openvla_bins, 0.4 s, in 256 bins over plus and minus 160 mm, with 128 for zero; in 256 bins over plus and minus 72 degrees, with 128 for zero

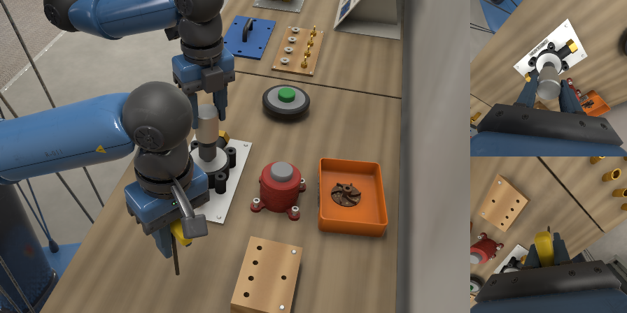R -86 117 671, -1 72 70, -79 42 -45, 22. L -52 -74 869, 1 75 66, 89 -30 33, 43. Base. Camera 711, 2 -72 -70

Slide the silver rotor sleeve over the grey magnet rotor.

128 128 128 128 128 128 0 128 143 142 128 128 128 90 128 128 128
